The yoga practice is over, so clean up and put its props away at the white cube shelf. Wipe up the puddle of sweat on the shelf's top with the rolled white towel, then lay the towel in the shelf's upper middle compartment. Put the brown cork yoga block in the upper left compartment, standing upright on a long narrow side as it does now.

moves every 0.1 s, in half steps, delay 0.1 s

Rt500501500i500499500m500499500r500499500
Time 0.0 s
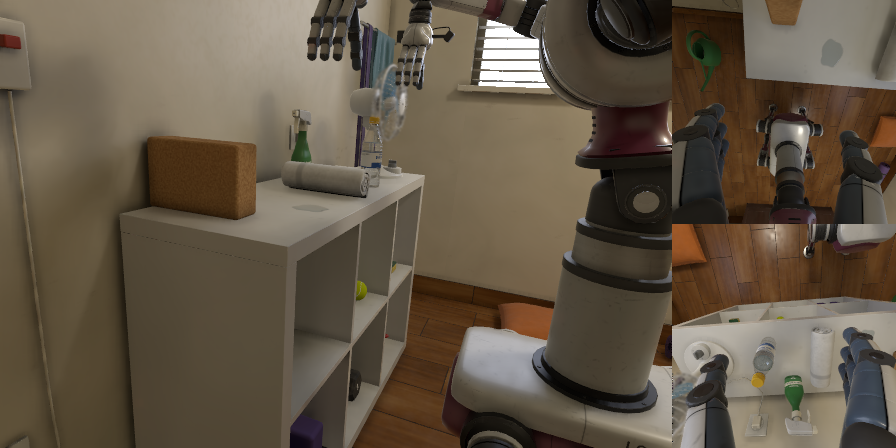C514 R552477564500600500461500408126t500425645i523574647m500574647r477574647e631431566 L501476456500600500540500592126t500576645i523426647m500426647r477426647e526398383

R493510494501500502500t500509500i500491500m500491500r500491500 L498502501498504500500
R480524487504500509500t500507502i500498501m500498501r500498501 L493504502494512501500
R466542478506500516500t500515504i500493502m500493502r500493502 L488506505490520500500
R454558468509502521500t500502499i500497499m500497499r500497499 L486508507488526499500
R445568462510502525500i500498499m500498499r500498499 L484510506485530501500
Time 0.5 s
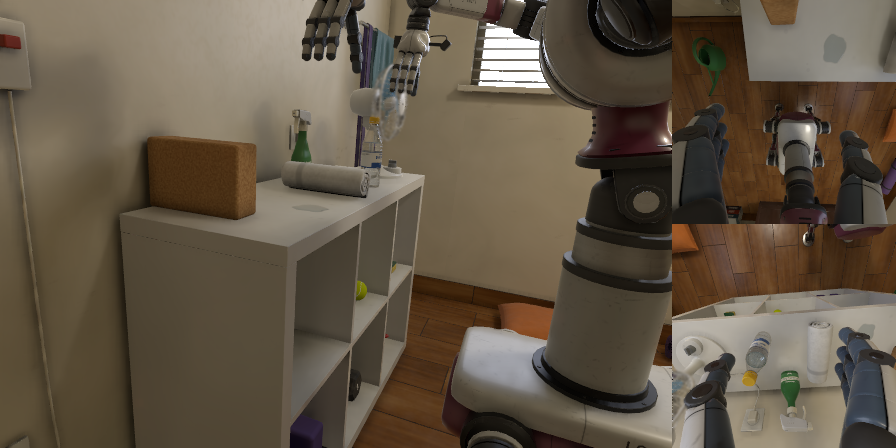C514 R546485560490599505460501408113t500436648i523566648m500566648r477566648e630433566 L499477457500600494551505586126t500576645i523426647m500426647r477426647e525400388

R441570461510500527500i500499498m500499498r500499498 L485510505485530501500
R441570461510500527500t500500498i500498499m500498499r500498499 L486508507485530501500
R439568463508500527500t500505502i500497501m500497501r500497501 L486510507487530503500e491518529
R437566462504500528500t500519503i500489502m500489502r500489502 L484510506487530503500
R435562462502498527500t500504501i500497501m500497501r500497501 L484510506487530503500
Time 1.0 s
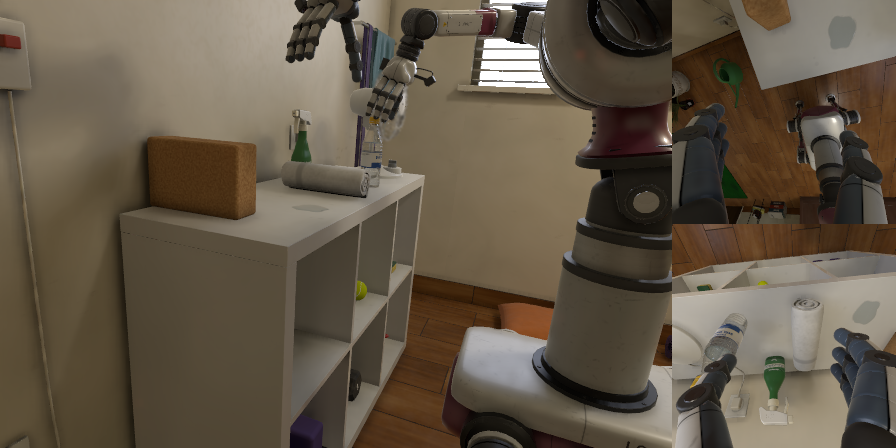C514 R530502550469594512459498409107t500438647i523562647m500562647r477562647e623436567 L495479458495598482572516568126t500576645i523426647m500426647r477426647e523404396

R444550468501498523500t500510501i500494501m500494501r500494501 L486508507487528503500
R459536476500500516500t500495498i500502499m500502499r500502499 L486508507489528504500
R475522486497500512500t500493498i500504499m500504499r500504499 L484510506489530504500
L484512506489530502500
L484510506489530504500
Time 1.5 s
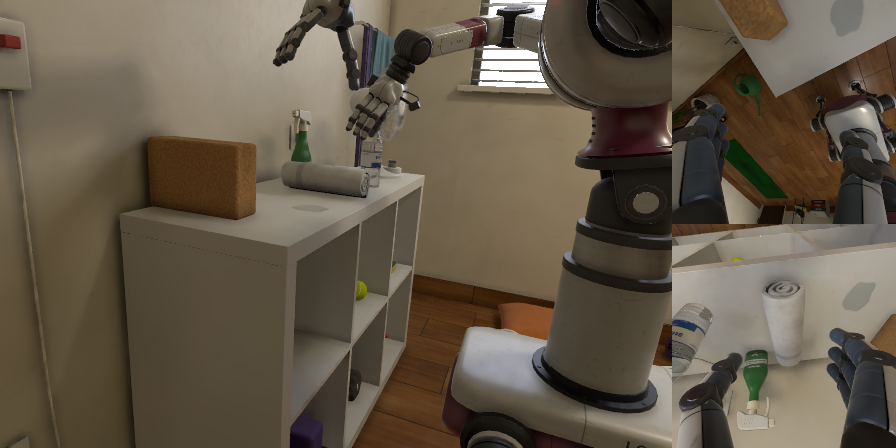C514 R520511545457589512460493408105t500438646i523561647m500561647r477561647e617438567 L491482460487596474587524544126t500576645i523426647m500426647r477426647e523407402

Rt500497499i500502499m500502499r500502499 L484510506489530504500e497512514
L485510505489530504500
L484510506489530504500
L484508506491532504500
L484510506491532504500
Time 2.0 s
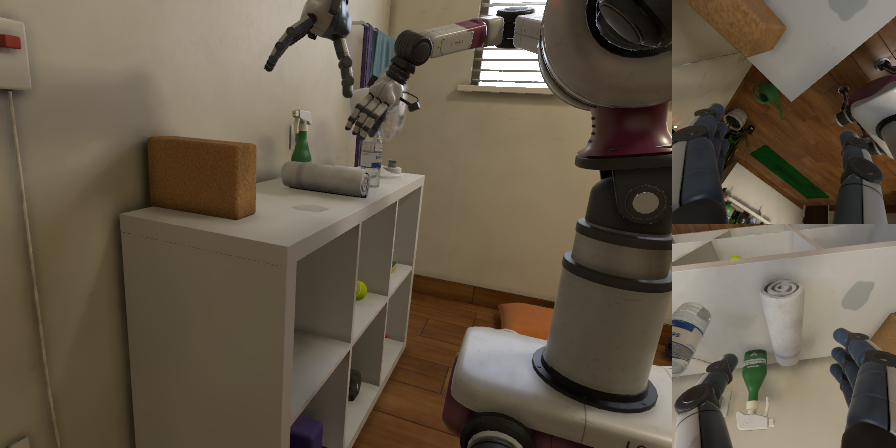C514 R520511545457589511461493408109t500436645i523563646m500563646r477563646e617438567 L486484462475592470595530513126t500576645i523426647m500426647r477426647e523409406

L485510505491530504500
L484510506491530504500
L484510506491530504500e495508505
L485510505491532504500
L485510505491532504500
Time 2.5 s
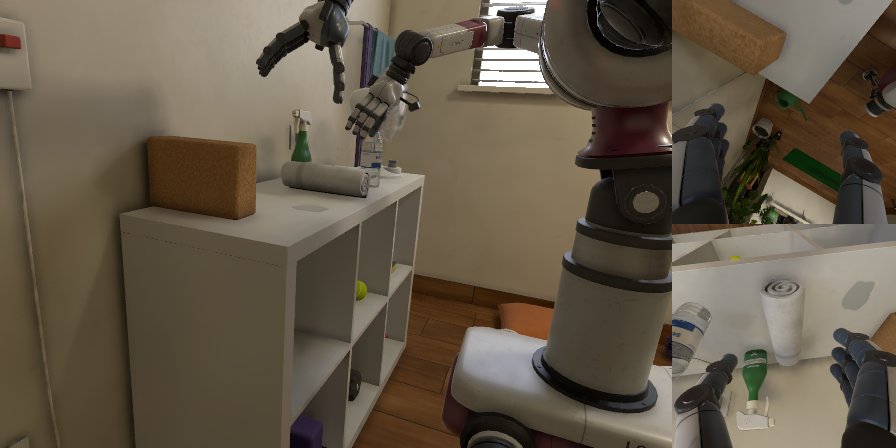C514 R520511545457589512461493408110t500436645i523563646m500563646r477563646e617437567 L482487463464588471593533484126t500576645i523426647m500426647r477426647e522411407

L484510506491530504500
L484510506491530504500
L483510504491530504500
L483510504491530504500e496504499
L484510506491530504500e494506499
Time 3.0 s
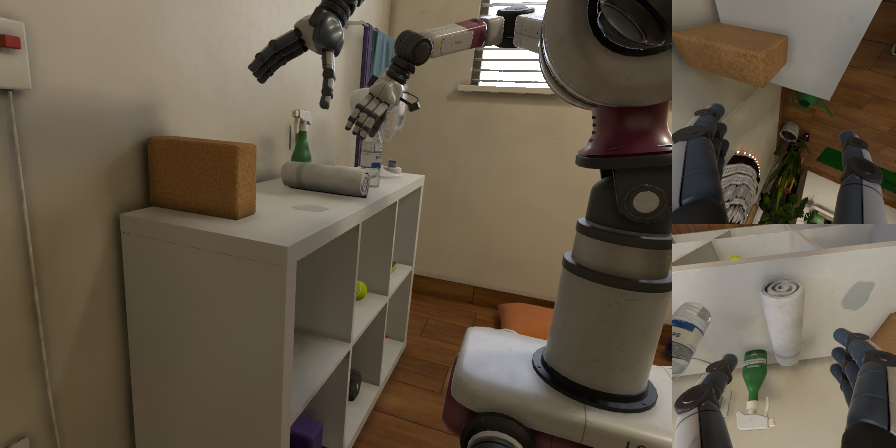C514 R520511545457589511461493408110t500436645i523563646m500563646r477563646e617437567 L478489464454585474585533460126t500576645i523426647m500426647r477426647e522411408

L484510506491532504500e493504494
L485508505491532504500e494502492
L485508503489530504500
L485512505488530505500
L482510506490530506500
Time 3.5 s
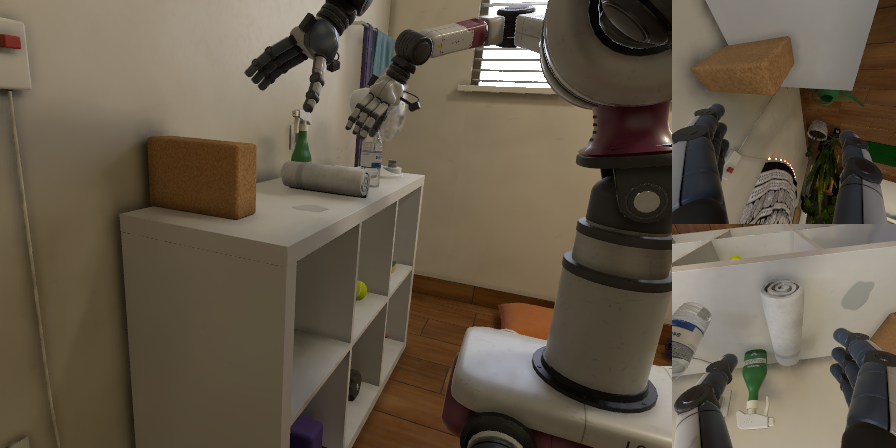C514 R520511545457589511461493408110t500436645i523563646m500563646r477563646e617437567 L473492466445581480569531435126t500576645i523426647m500426647r477426647e521412407

L485508505490530506500
L485508503490530506500
L485510505488530505500
L482510506488530505500e494504492
L483508504490530508500e492504490
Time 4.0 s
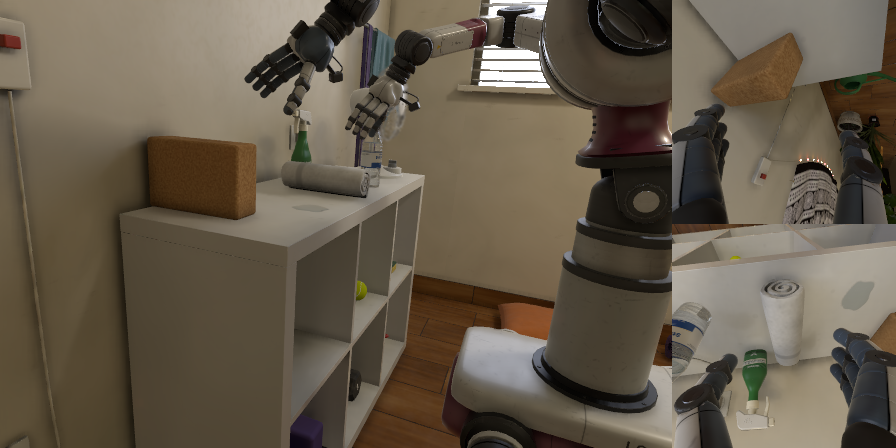C514 R520511545457589511461493408110t500436645i523563646m500563646r477563646e617437567 L469494468436576489547527416126t500576645i523426647m500426647r477426647e520412406

L485508503490528508500
L485508505490528508500
L486510505490530508500
L485510505489530510500
R498500500 L487508503490526508500
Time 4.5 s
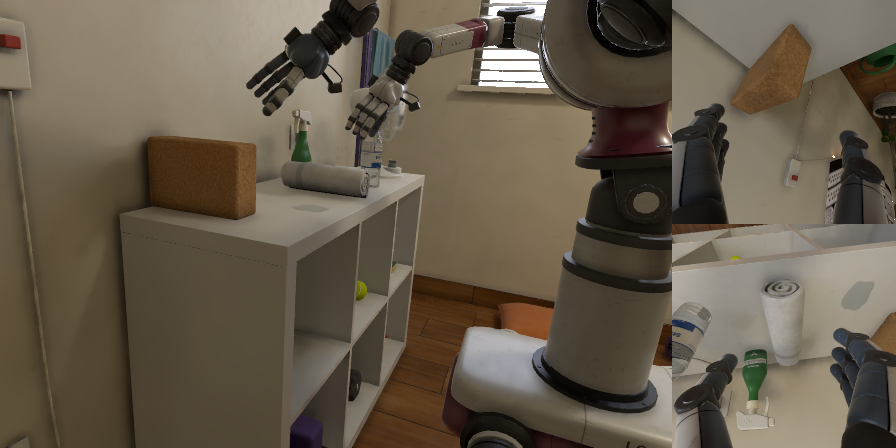C514 R520511545457589511461493408110t500436645i523563646m500563646r477563646e617438567 L464496469429570500519520404126t500576645i523426647m500426647r477426647e519412404

L489506504492520506500
L493504502495514505500
hold
hold
hold
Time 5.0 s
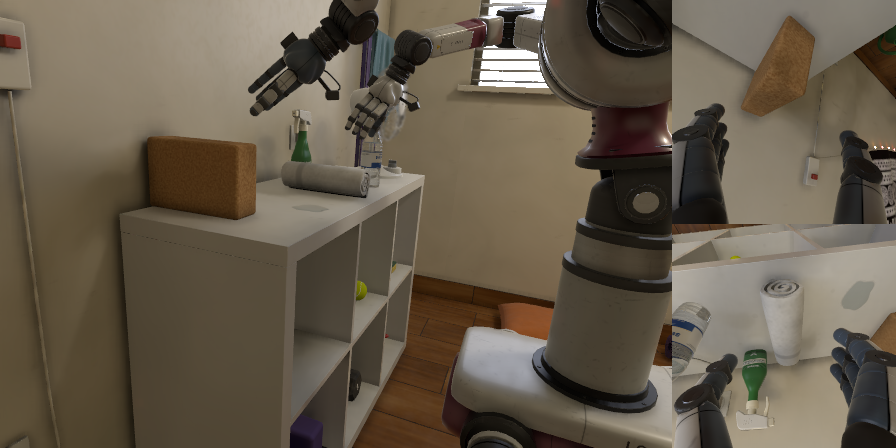C514 R520511545457589511461493408110t500436645i523563646m500563646r477563646e617438567 L463497469427568504510517402126t500576645i523426647m500426647r477426647e519412403

R500510500 L498510500e490512498
R500530502500500498500e491518504 L496530499500500498500e482526500
R498550501e486528507 L496552501499500496500e476538505
R498556501499500498500e486532509 L498558501e475540509
R500544500e491534510 L500544500e480534506
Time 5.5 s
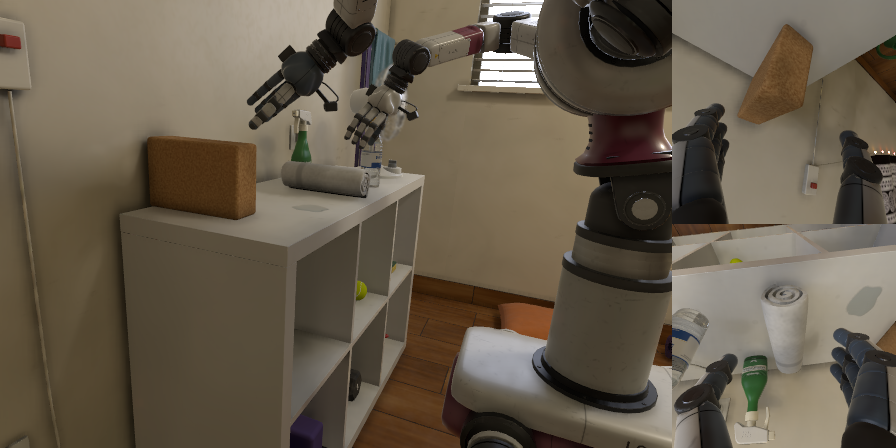C514 R520520545458590511460493408110t500436645i523563646m500563646r477563646e614443568 L463507470428570504511516402126t500576645i523426647m500426647r477426647e515419404

R500526500e497528512 L502524500501500502500e485524501
R500508498501500502500e505530514 L504506499e485518492
R502498500501500502500e508518508 L502496499501500502500
R500492500501500502500
L502488499
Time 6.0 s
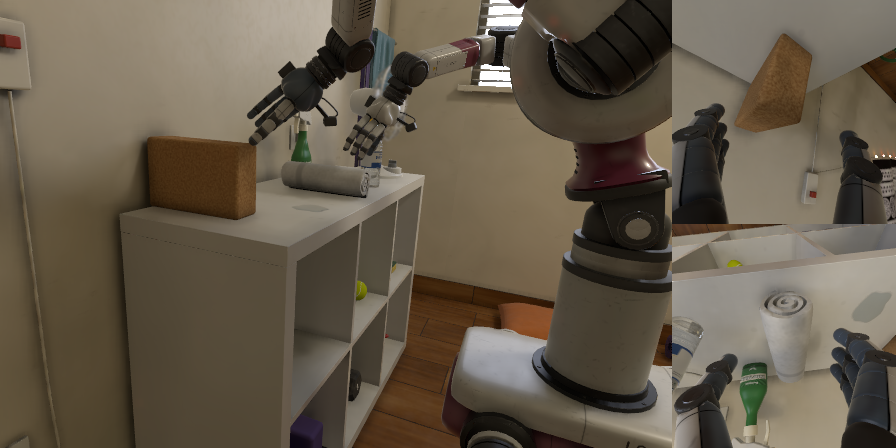C514 R520521545456589512461493408110t500436645i523563646m500563646r477563646e615448570 L463508469427568505510518402126t500576645i523426647m500426647r477426647e512422402

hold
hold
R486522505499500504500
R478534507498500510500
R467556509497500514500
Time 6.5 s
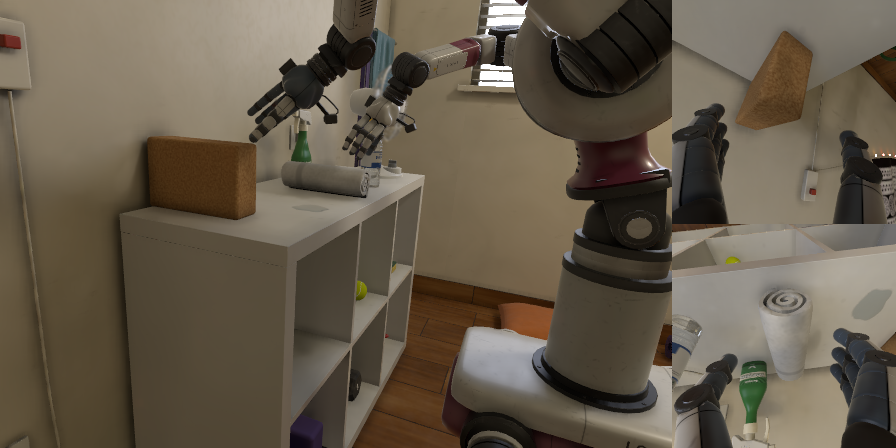C514 R518525546454588511461491408110t500436645i523563646m500563646r477563646e614449570 L463508469427568505510518402126t500576645i523426647m500426647r477426647e512422403

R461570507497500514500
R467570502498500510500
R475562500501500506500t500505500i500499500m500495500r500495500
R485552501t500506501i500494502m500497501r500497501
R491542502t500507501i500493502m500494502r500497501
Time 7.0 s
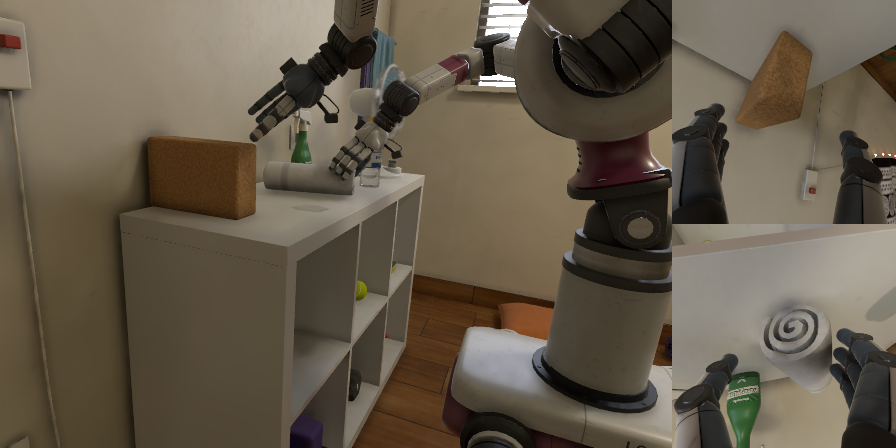C514 R510540545446584509462486408109t500440645i523566646m500567645r477565645e606456571 L463508469427568505510518402126t500576645i523426647m500426647r477426647e512422403

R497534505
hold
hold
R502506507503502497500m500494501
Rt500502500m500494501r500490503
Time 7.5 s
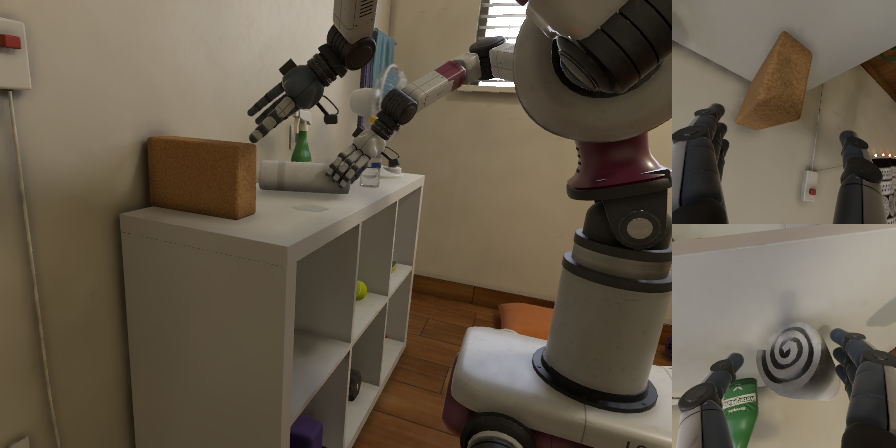C514 R510543545446584509462485408104t500443646i523560647m500564646r477569645e605458571 L463508469427568505510518402126t500576645i523426647m500426647r477426647e512422403

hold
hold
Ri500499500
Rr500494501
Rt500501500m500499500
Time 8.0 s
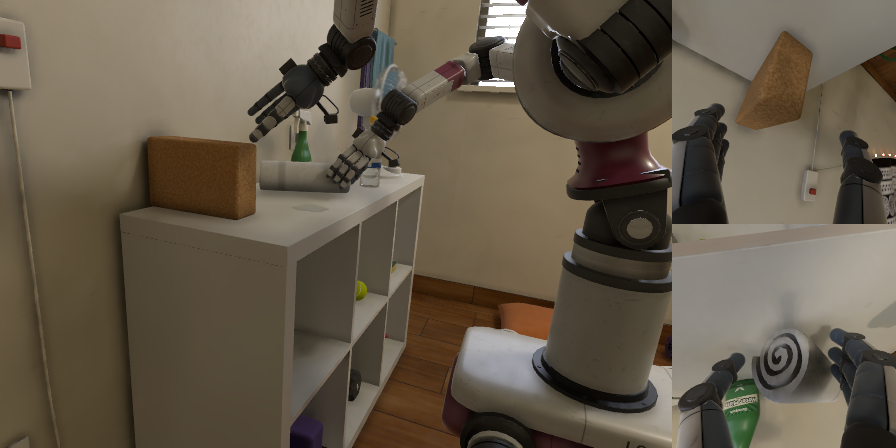C514 R510544546447584510462487409097t500444646i523559647m500559647r477563647e604458571 L463508469427568505510518402126t500576645i523426647m500426647r477426647e512422403

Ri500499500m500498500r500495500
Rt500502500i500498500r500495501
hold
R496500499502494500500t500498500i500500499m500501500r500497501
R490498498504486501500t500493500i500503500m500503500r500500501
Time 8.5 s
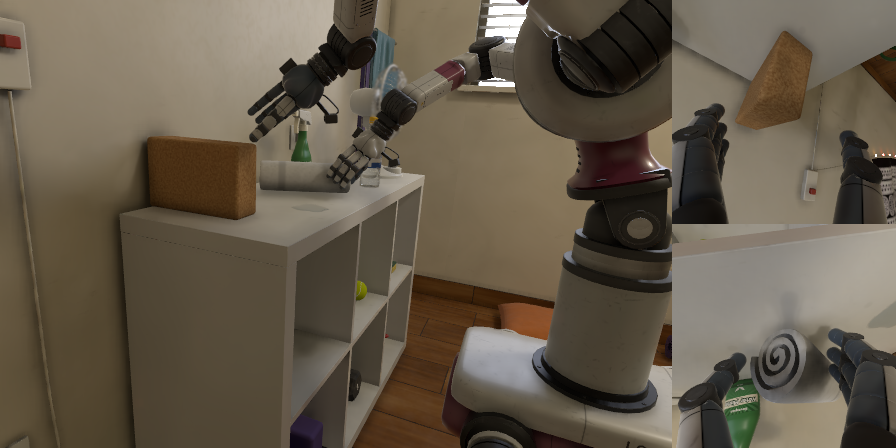C514 R509544546447584509464487407095t500445646i523558647m500558647r477561647e604457571 L463508469427568505510518402126t500576645i523426647m500426647r477426647e512422403

R482496498506478499500t500490499i500505500m500505500r500502500
R478496497508472502500t500491499i500505500
R474496496508468502500
R474498496507466504500
R474502496507466504500
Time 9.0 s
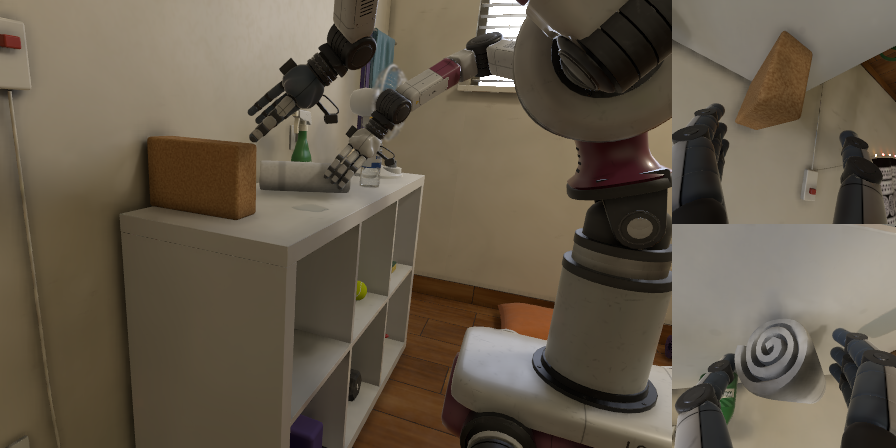C514 R503543545444583500490493401108t500436645i523563647m500562647r477563647e601455569 L463508469427568505510518402126t500576645i523426647m500426647r477426647e512422403

R476504496507468504500
R480504499507474504500
R482504500505478503500t500504500i500497500m500497500r500497500
R486504499503484503500i500496500r500496500
R490504500502490500500m500497500
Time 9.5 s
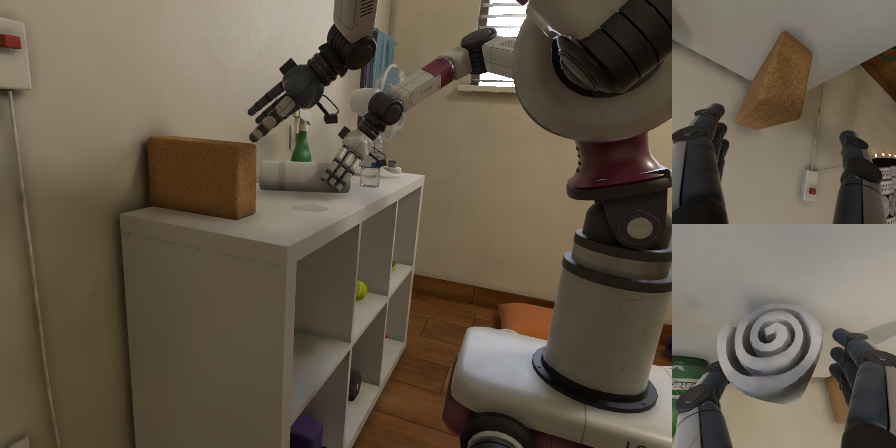C514 R499543544443582493510498401105t500438645i523561647m500560647r477561647e597454568 L463508469427568505510518402126t500576645i523426647m500426647r477426647e512422403

R496502501500494500500t500506501
R500500502t500501500
Rt500505501i500497500m500497500r500497500
Rt500499500i500499500m500499500r500499500
Rt500505500i500497500m500497500r500497500
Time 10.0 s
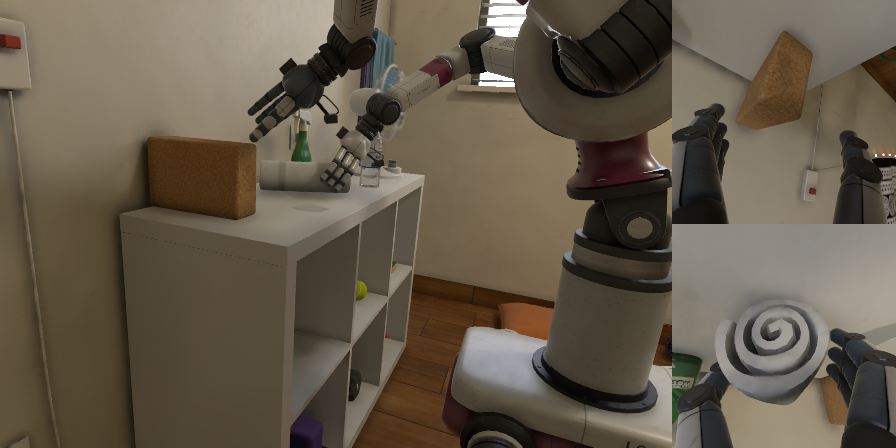C514 R498544545443582491513498401098t500442646i523558647m500558647r477558647e596454568 L463508469427568505510518402126t500576645i523426647m500426647r477426647e512422403

Rt500504499i500494500m500495500r500494500
Rt500509499i500489500m500489500r500489500
Rt500496499i500489500m500489500r500489500
Ri500489500m500489500r500489500
Rt500497500i500501500m500501500r500501500
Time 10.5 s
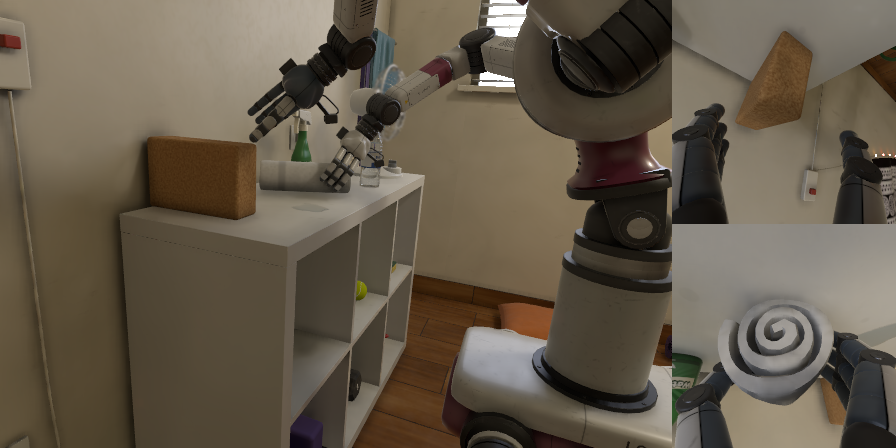C514 R498544544443582491513498401089t500442645i523547647m500549647r477547647e596454568 L463508469427568505510518402126t500576645i523426647m500426647r477426647e512422403

Rt500516501i500499500m500499500r500496500
Rt500532499i500491500m500495500r500491500
Rt500538496i500484499m500484499r500484499
Rt500533496i500482498m500481499r500482498
Rt500533495i500477497m500476498r500477497
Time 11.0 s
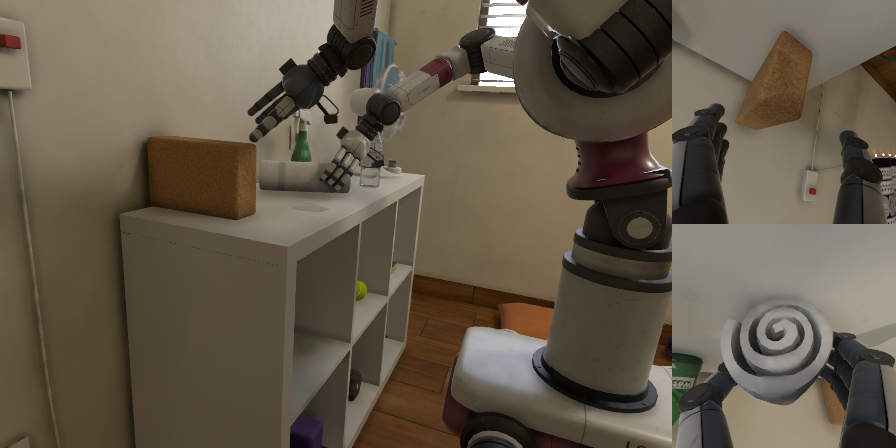C514 R498544545443582491513498401079t500451645i523546647m500548647r477545647e596454568 L463508469427568505510518402126t500576645i523426647m500426647r477426647e512422403

Rt500532495i500477497m500476498r500477497
Rt500532494i500478497r500478497
Ri500481498m500481498r500482497
hold
R500490498
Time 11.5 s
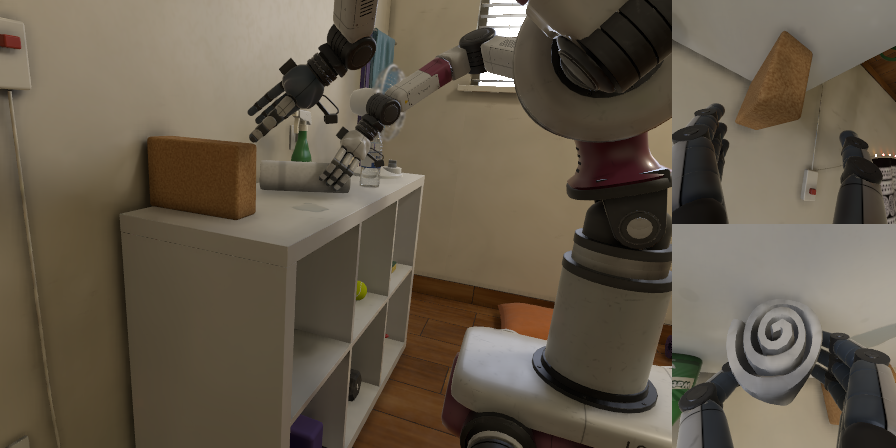C514 R498544544443582491513498401066t500456644i523539646m500540646r477537646e596454568 L463508469427568505510518402126t500576645i523426647m500426647r477426647e512422403

R504472493500498500500t500534492i500478496m500479496r500480496
R506460483500496502500i500477496m500478496r500479496
R511462472498492501500
R519480453496484501500
R529498431494478501500
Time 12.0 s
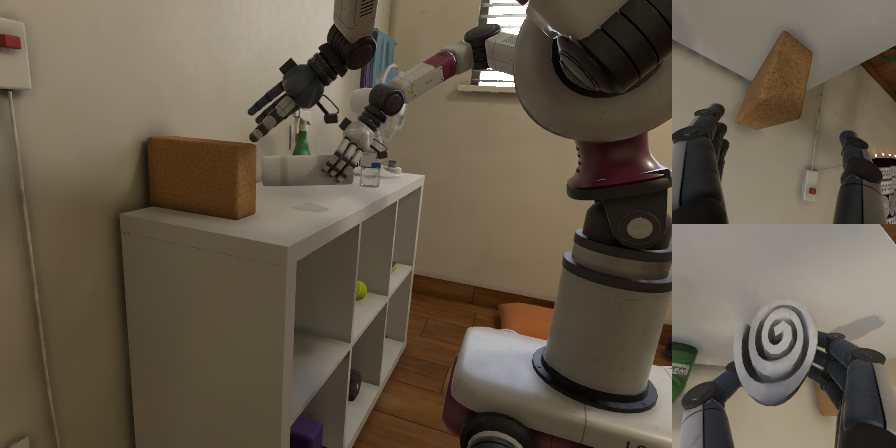C514 R501537537444581485521496402056t500461644i523534646m500534646r477531646e600451568 L463508469427568505510518402126t500576645i523426647m500426647r477426647e512422403

R537504412492472498500
R542500403491470496500
R542496403491470496500
R541496407493472496500
R535504424492476498500
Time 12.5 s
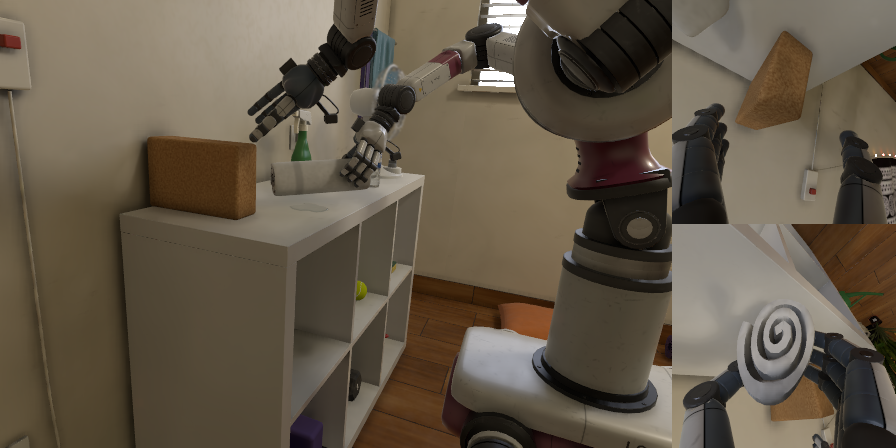C514 R512537512453582467544489411053t500463644i523533646m500533646r477529646e599450568 L463508469427568505510518402126t500576645i523426647m500426647r477426647e512422403

R526518444494482499500
R516528467494488501500
R506532483
R503526495
hold
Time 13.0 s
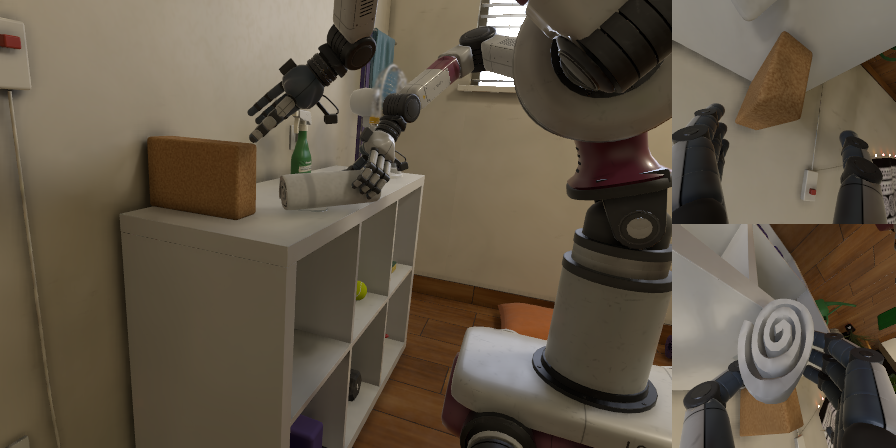C514 R515543506456581461550486415052t500463644i523533646m500533646r477529646e595453567 L463508469427568505510518402126t500576645i523426647m500426647r477426647e512422403

hold
hold
R498500510
R493502527
R492502543t500531491i500478496m500481496r500484496
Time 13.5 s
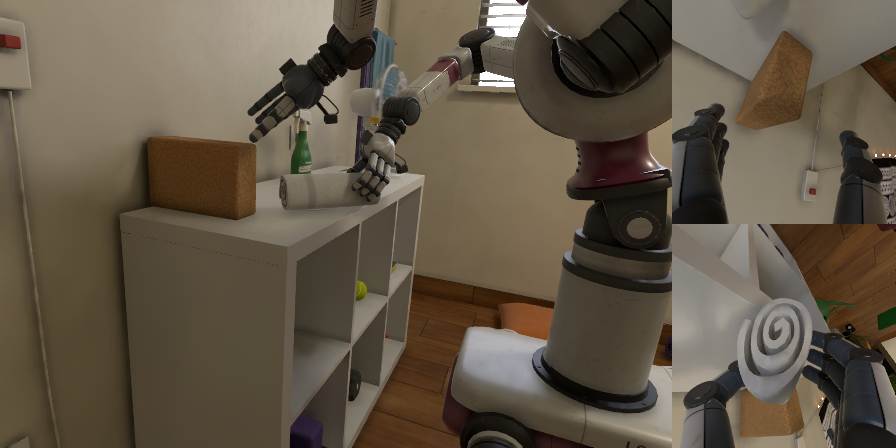C514 R514544508456581461550486415051t500463644i523533646m500532646r477528646e597454568 L463508469427568505510518402126t500576645i523426647m500426647r477426647e512422403

R490502551
R488502551
R488502551
R489502553
R489502553
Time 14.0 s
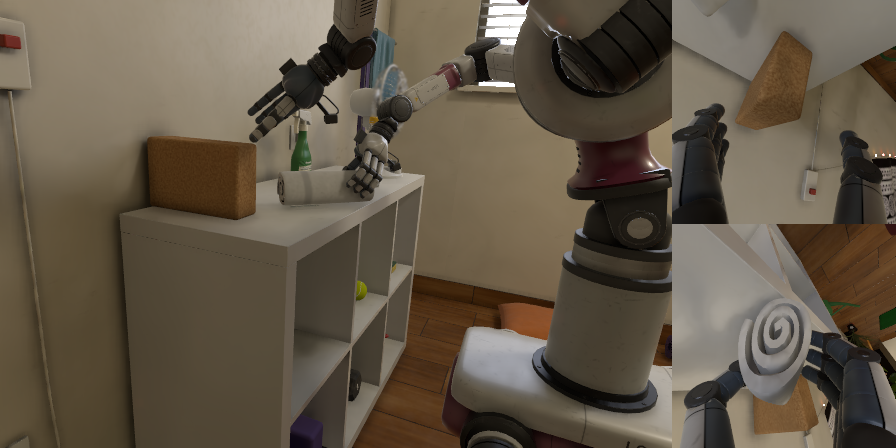C514 R511544522456581461550486415050t500464644i523532646m500531646r477527646e603460571 L463508469427568505510518402126t500576645i523426647m500426647r477426647e512422403

R488504551
R489504545
R492502535
hold
R499502506502500500500
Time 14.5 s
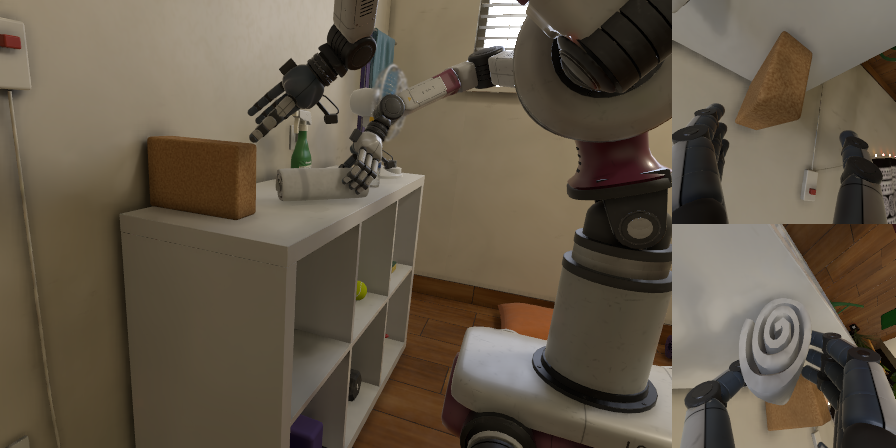C514 R510544530456580460550486415049t500464644i523532646m500531646r477527646e605464572 L463509469427568505510518402126t500576645i523426647m500426647r477426647e512422403

hold
hold
R506486499500498500500
R516472500500496502500
R538464497497492505500
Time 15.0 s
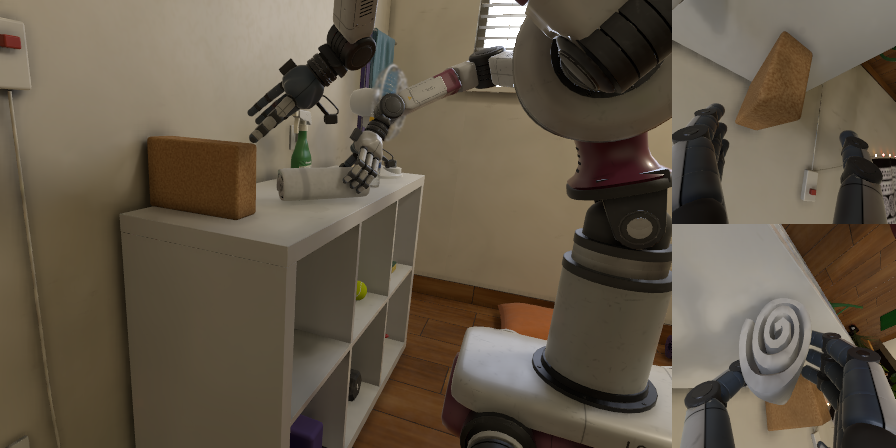C514 R511542531456581460551486415049t500464644i523532646m500531646r477527646e607463572 L463509469427568505510518402126t500576645i523426647m500426647r477426647e512422403

R563470494494486507500
R586484494492482506500
R600498495490480506500
R608512497491478504500
R609522499491480502500
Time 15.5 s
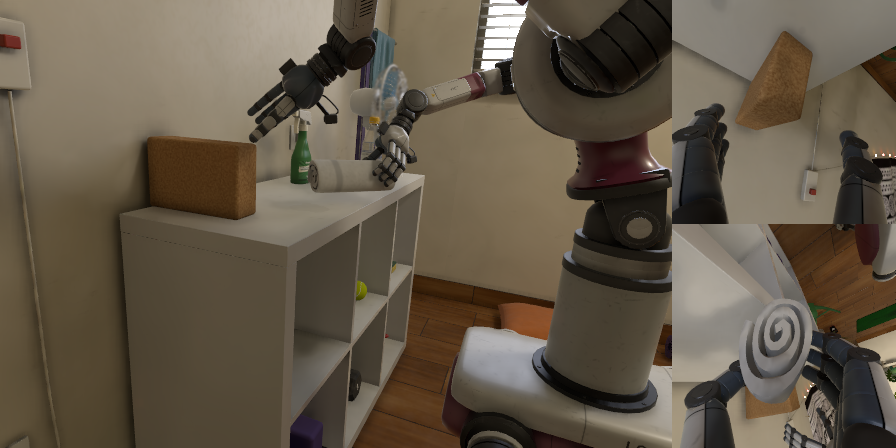C514 R533539529459576449564484425049t500464644i523532646m500531647r477527646e630469574 L463508469427568505510518402126t500576645i523426647m500426647r477426647e512422403

R606534503494484501500
R603542506497486497500
R596554513500490492500
R586564520503496488500
R571574529506504485500
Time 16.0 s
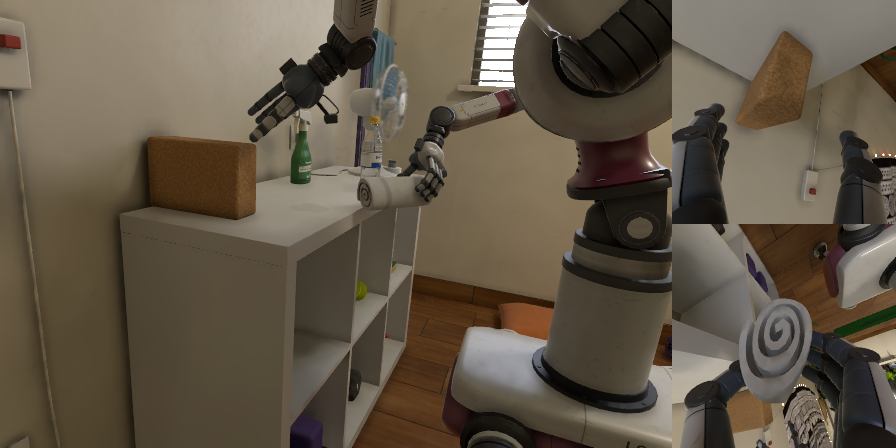C514 R558551532468577444571480432049t500464644i523532646m500531647r477527646e651477570 L463508469427568505510518402126t500576645i523426647m500426647r477426647e512422403

R555580538510512486500
R533586543510518486500
R514588546509524488500
R490590549510530494500
R474588549509534498500
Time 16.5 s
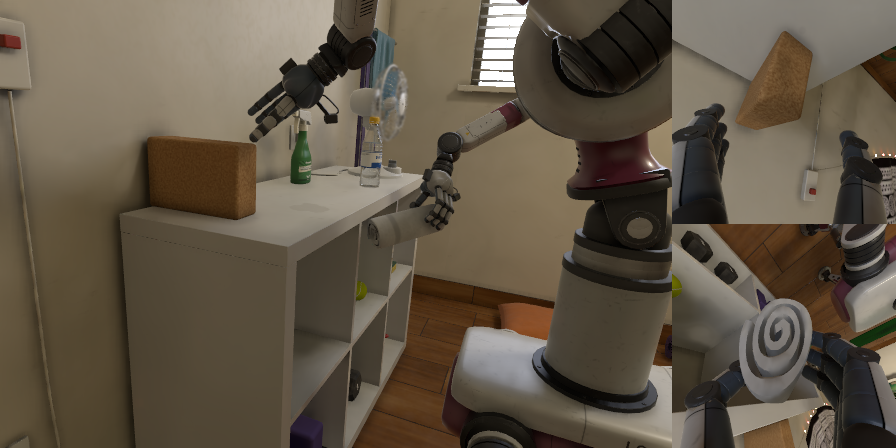C514 R565573543468584456555479419049t500464644i523532646m500531647r477527646e649478571 L463508469427568505510518402126t500576645i523426647m500426647r477426647e512422403

R460586546506538499500
R449586541505538503500
R443586532505538505500
R439586522505536505500
R436586511505536505500
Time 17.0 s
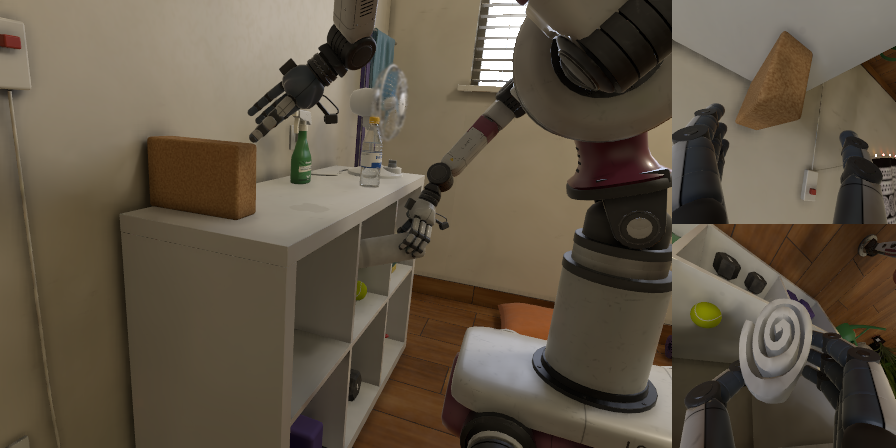C514 R551599553454585474524484404049t500464644i523532646m500531647r477527646e626483574 L463508469427568505510518402126t500576645i523426647m500426647r477426647e512422403

R432586502503534505500
R429584497503534505500
R425580494505534505500
R418572499506536508500
R415568502508536508500
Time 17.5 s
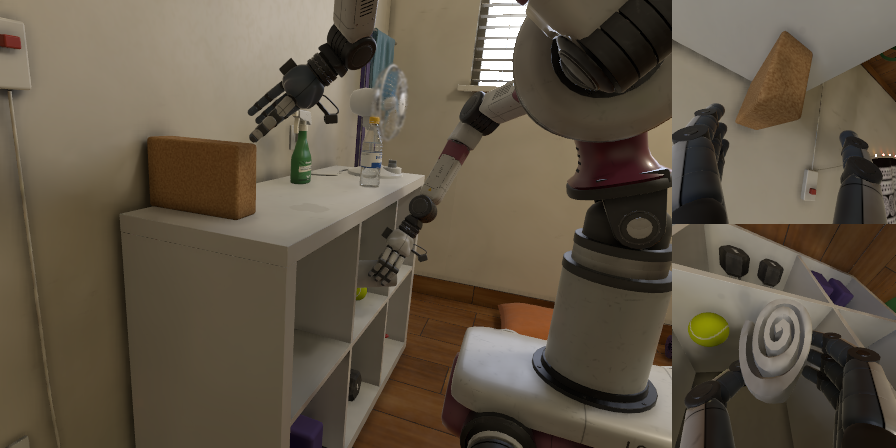C514 R533618553446584490497487401049t500464644i523532646m500531647r477527646e599498568 L463508469427568505510518402126t500576645i523426647m500426647r477426647e512422403

R419566505509534506500
R424562507509530504500
R441558506507524504500
R460552505505518503500
R477540503
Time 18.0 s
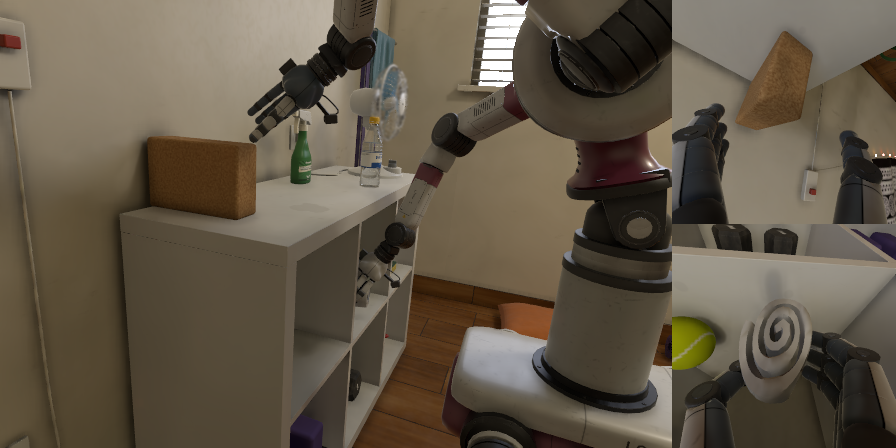C514 R517634555443582509475493404049t500464644i523532646m500531647r477527646e582514553 L463508469427568505510518402126t500576645i523426647m500426647r477426647e512422403

R487528501501504502500
R496516501
hold
hold
hold
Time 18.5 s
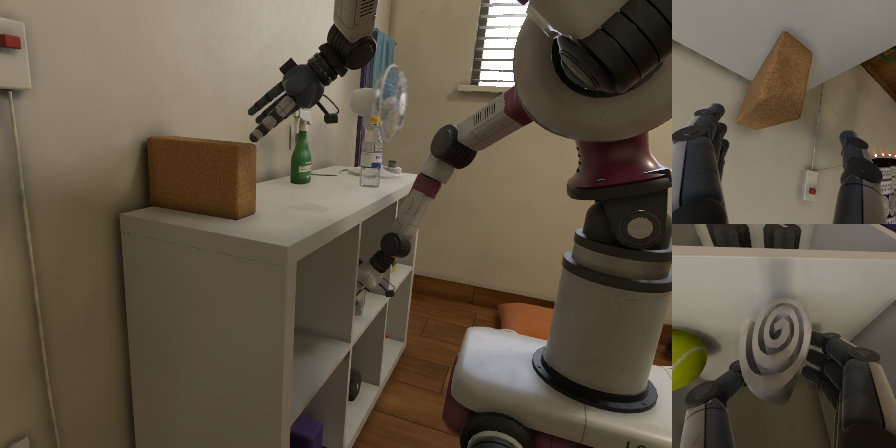C514 R515638556443581510473493404049t500464644i523532647m500531647r477527646e582518549 L463508469427568505510518402126t500576645i523426647m500426647r477426647e512422403

Rt500529492i500479494m500482495
R500500500
hold
hold
hold
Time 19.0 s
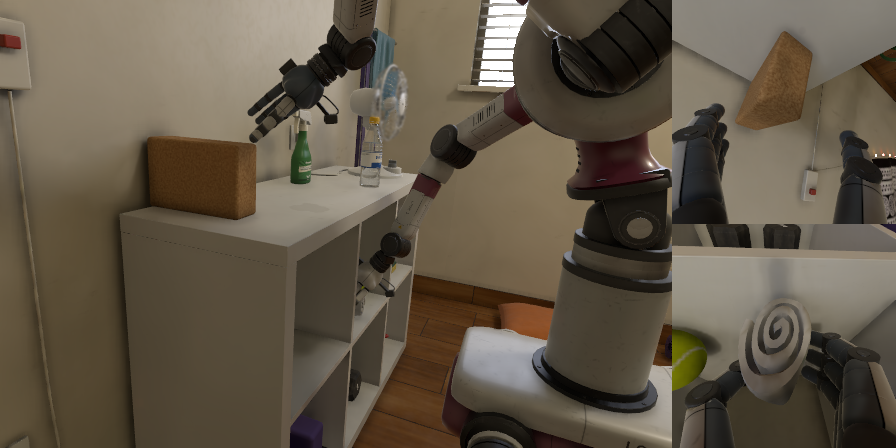C514 R515638556443581510473493404049t500464644i523531646m500531646r477527646e582518550 L463509469427568505510518402126t500576645i523426647m500426647r477426647e512422403

hold
hold
hold
hold
Rt500521496i500485497m500487497r500490498
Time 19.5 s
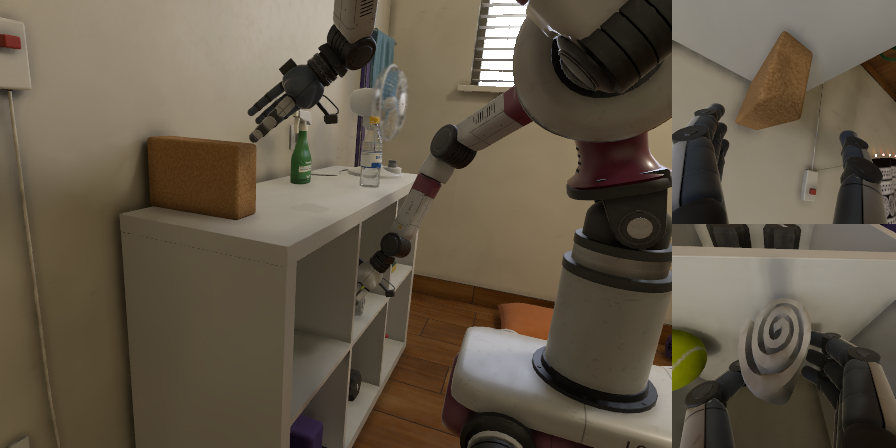C514 R515638556443581510473493404049t500464644i523531646m500531646r477527646e582518550 L463508469427568505510518402126t500576645i523426647m500426647r477426647e512422403

Rt500506499i500496499m500496499r500497499
Rt500499500i500501500m500501500r500501500
Rt500498500i500502500m500502500r500502500
Rt500498500i500503500m500503500r500503500
Rt500497500i500505500m500505500r500505500
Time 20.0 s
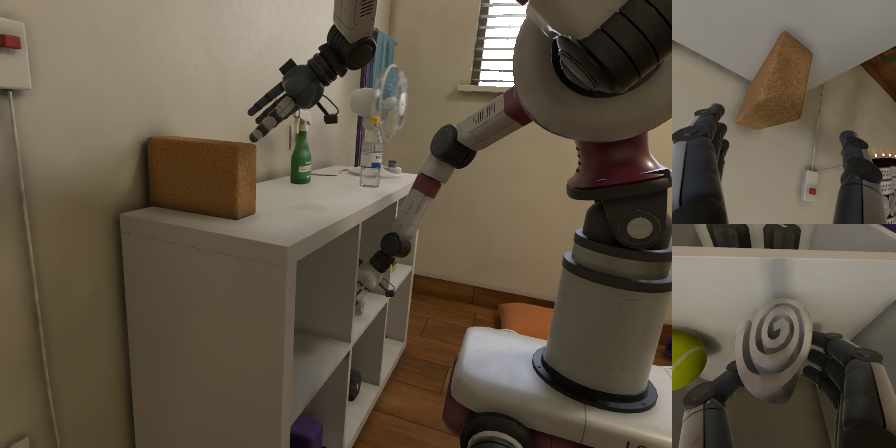C514 R516638556443581510473493404057t500460644i523535646m500534647r477530646e582518550 L463508469427568505510518402126t500576645i523426647m500426647r477426647e512422403

Rt500488500i500515500m500515500r500519500
Rt500483500i500517500m500518500r500523500
Ri500513500m500513500r500517500
Rt500495500i500505500m500506500r500507500
Rt500501500m500501500
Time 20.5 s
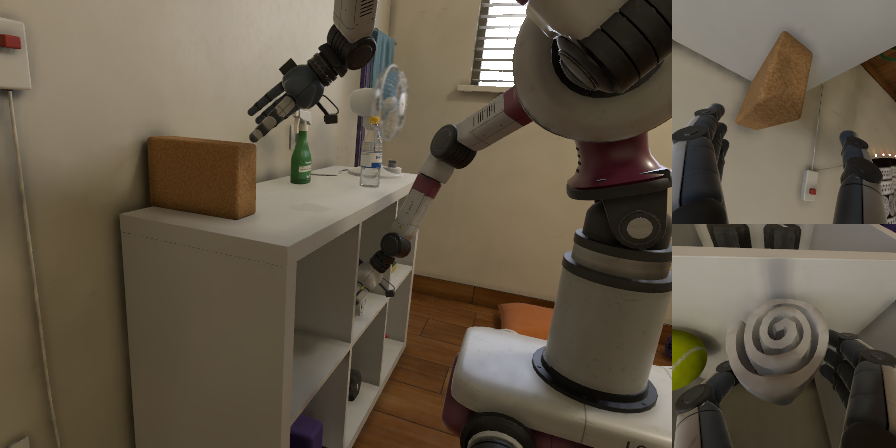C514 R516638556443581510473493404088t500445644i523551647m500551647r477551646e582518550 L463508469427568505510518402126t500576645i523426647m500426647r477426647e512422403

hold
R500496500t500498500i500504500m500504500r500504500 Lt500495500i500505500m500505500r500505500
R509480498t500490500i500511500m500511500r500512500 L495496503498508501500t500489500i500510500m500510500r500510500
R517462498t500488500i500511500r500511500 L488492505494518501500t500491504i500505502m500505502r500505502
R528454494t500491500 L482488508492526500500t500498500i500502500m500502500r500502500
